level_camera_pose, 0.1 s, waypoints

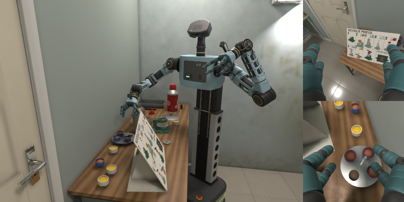R -169 490 1344, -25 69 -68, -94 0 35, 67, tips 19 -42 131, 19 42 131, -19 42 131, -19 -42 131. L 311 137 1043, -80 50 -34, -30 16 94, 112, tips 19 66 131, 19 -66 131, -19 -66 131, -19 66 131. Base. Camera 684, 0 28 96, 100 1 0
R458622586475569432406500535067t500500500i500500500m500500500r500500500 L578534511420550466470516594112t500500500i500500500m500500500r500500500 B500500500

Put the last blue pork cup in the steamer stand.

R452626586473571435408500538068
